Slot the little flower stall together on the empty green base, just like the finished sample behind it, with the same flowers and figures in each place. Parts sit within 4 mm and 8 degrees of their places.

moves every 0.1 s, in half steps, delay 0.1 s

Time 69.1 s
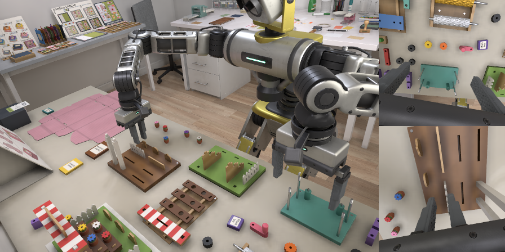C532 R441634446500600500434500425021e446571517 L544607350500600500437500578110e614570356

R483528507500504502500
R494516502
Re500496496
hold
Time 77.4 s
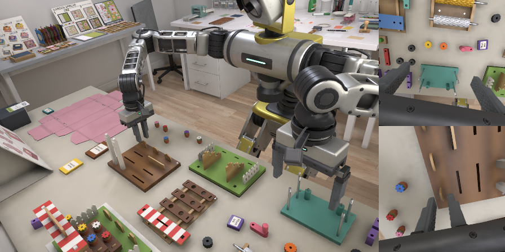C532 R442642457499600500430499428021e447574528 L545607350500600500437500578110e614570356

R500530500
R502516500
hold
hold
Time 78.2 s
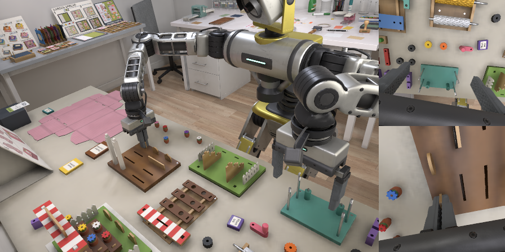C532 R442648457500600500430500428003e447576527 L544607350500600500437500578110e614570356

R500496500
R500476500
R504452498
R521432490
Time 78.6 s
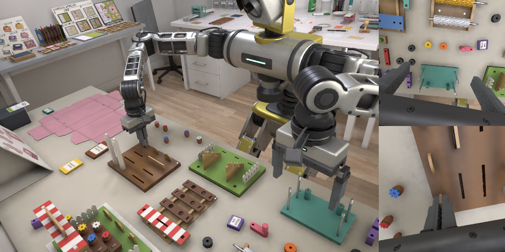C532 R442645457500600500430500428003e447576528 L544607350500600500437500578110e614570356

R543426483
R570444472
R591472463e494476452
R599490460
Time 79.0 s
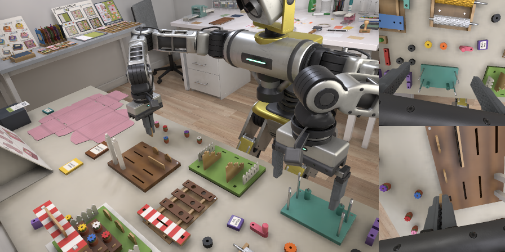C532 R454632453499600500430499428003e447571526 L544607350500600500437500578110e614570356

R601496460
R601498460
R601496458
R601498458
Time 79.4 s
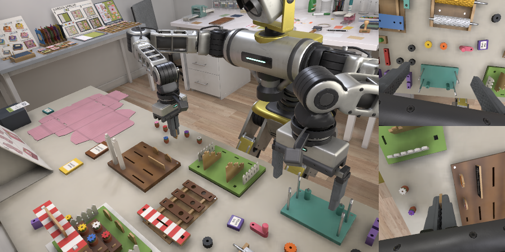C532 R476631444499600500430500428003e446567511 L545607350500600500437500578110e614570356

R601498458e517486406
R599498460e525484406
R599496460e533488405
R601496458e539494405
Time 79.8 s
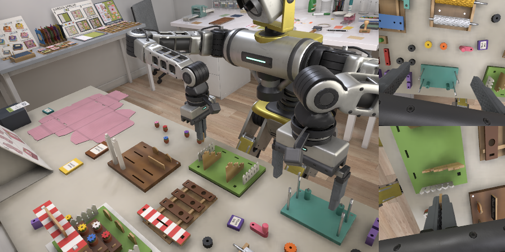C532 R498630435499600500430500428003e450565490 L545607350500600500437500578110e614570356

R601498458e549496404
R601502460e555496409
R597508462e562502415
R582532468e555518430
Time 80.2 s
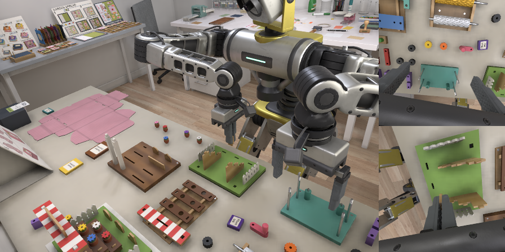C532 R520630426499600500430500428003e461563469 L544607350500600500437500578110e614570356

R562558475e546532444
R535562485e529530466
R513552493e511524485
R502534498
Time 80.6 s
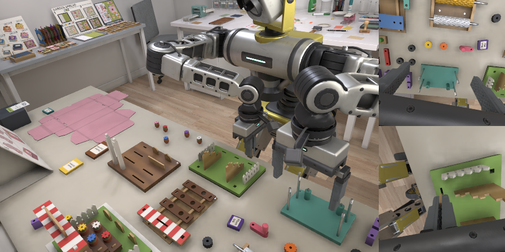C532 R532641422499600500430500428003e471568457 L545607350500600500437500578110e614570356

R500518500
hold
R498502500
hold
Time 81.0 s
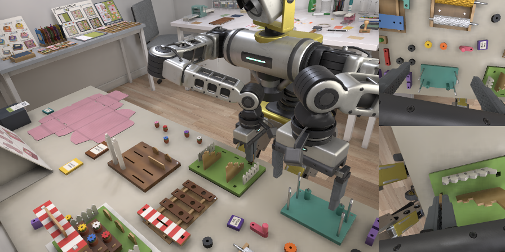C532 R532645421500600500430500428003e471571456 L544607350500600500437500578110e614570356

hold
R500496500504500504500
R500494500511500511500
R500496500518500519500
R500500502522500522500
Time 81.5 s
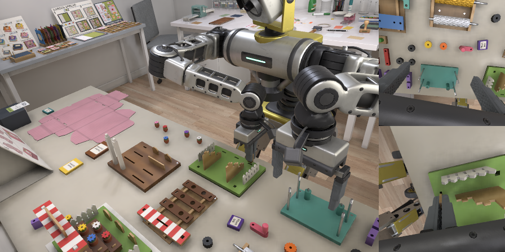C532 R532644421496600504430500428003e474570454 L544607350500600500437500578110e614570356

R500502502520500521500
R500504500515500515500
R500504500509500507500
R500502500
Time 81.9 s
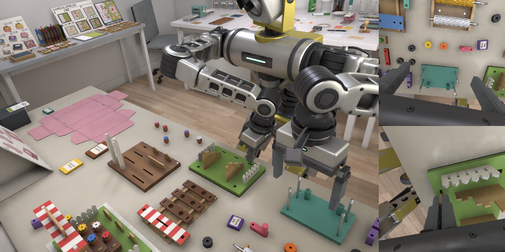C532 R532644422482597518430500428003e483570448 L545607350500600500437500578110e614570356

hold
hold
R500488500498500500500
R500476500496500496500
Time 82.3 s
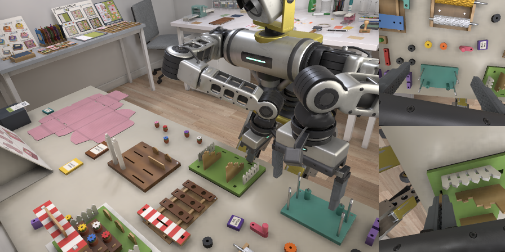C532 R532645422481596519430500428003e484570447 L544607350500600500437500578110e614570356

R500482500487500485500
R500494500476500476500
R498502502476500476500
R500504502480500479500
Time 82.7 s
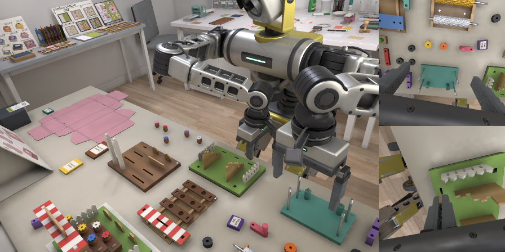C532 R532641422493600506431500428003e477568452 L544607350500600500437500578110e614570356

R500502500489500489500
R500500500
hold
hold
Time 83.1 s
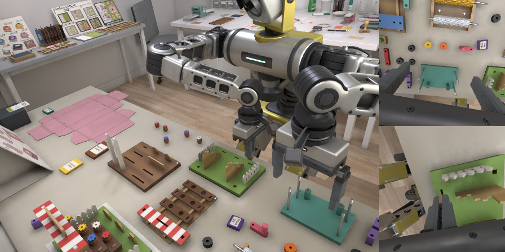C532 R532642422500600500431500428003e471569457 L545607350500600500437500578110e614570356

R500514500
R502524498
R502522498
R500514500
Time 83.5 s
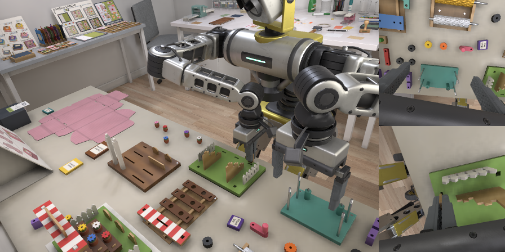C532 R532645422500600500431500428003e471571456 L544607350500600500437500578110e614570356

R500510500
R500508500
R500510500
R500510500
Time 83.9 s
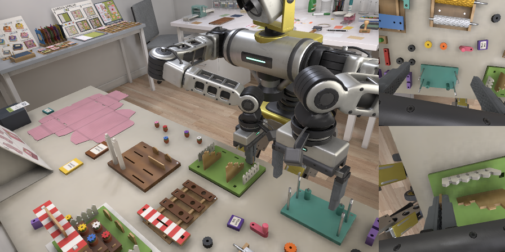C532 R532647421500600500431500428003e471572456 L544607350500600500437500578110e614570356

hold
hold
R500502500500500500514
R500502500500500500513
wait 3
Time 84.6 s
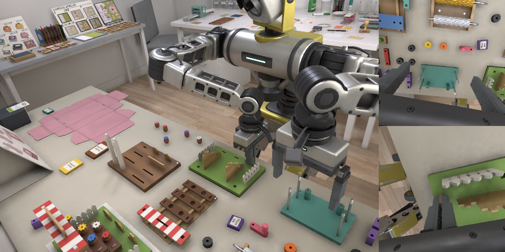C532 R532648421500600500430500428003e472573455 L544607350500600500437500578110e614570356

R500500500
R500496500
R500476500
R496452502
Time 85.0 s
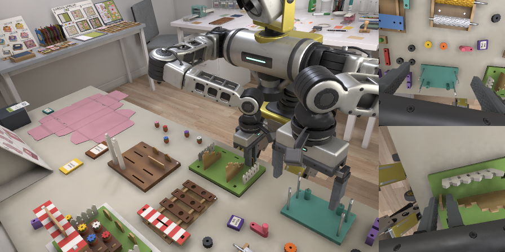C532 R532648421500600500430500428016e472573455 L544607350500600500437500578110e614570356

R484430503
R468420506
R441436513
R417458516500500500506
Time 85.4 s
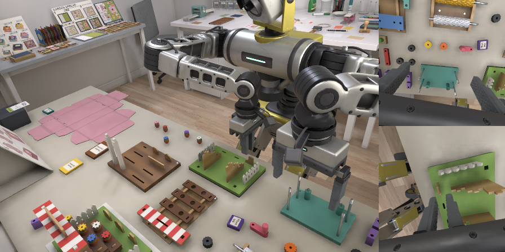C532 R528634422500600500430499428016e468566460 L545607350500600500437500578110e614570356

R403480520
R399494522
R397500522
R397500520
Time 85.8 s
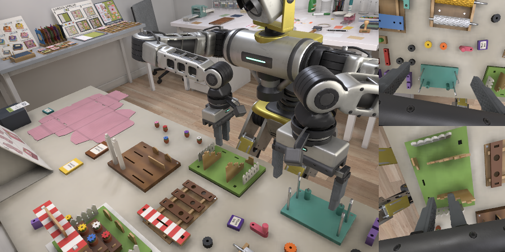C532 R508629426500600499430499428022e456564476 L544607350500600500437500578110e614570356

R397500520
R399502520
R399502522
R401504522502500500500
